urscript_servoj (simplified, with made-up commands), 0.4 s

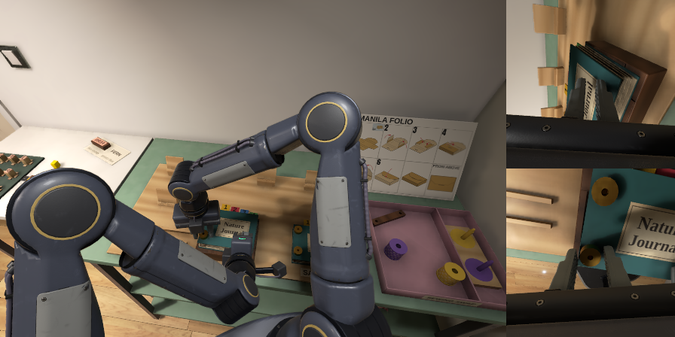R joints -2 42 32 104 -47 60 -101, 420 -47 102, 0 -1 -100, -31 -95 1, 32. L joints -36 58 28 127 50 -67 47, 353 -147 106, 73 -38 -56, -50 26 -83, 12. Torso joints 498. Base. Camera 46 -34 714, 64 -29 -71, -41 -91 0
right: servoj([-0.0334, 0.7417, 0.5620, 1.8225, -0.8154, 1.0391, -1.7659])
right: rq_move(180)
left: servoj([-0.6331, 1.0110, 0.4950, 2.2083, 0.8743, -1.1627, 0.8262])
left: rq_move(228)
set_torso([0.498])
set_base([0.000, 0.000, 0.0000])

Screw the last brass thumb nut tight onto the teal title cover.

right: servoj([0.0435, 0.7814, 0.6746, 1.8226, -0.8930, 1.0918, -2.2023])
left: servoj([-0.6301, 1.0189, 0.4915, 2.2055, 0.8747, -1.1548, 0.8248])
left: rq_move(226)
set_base([0.000, 0.000, 0.0003])
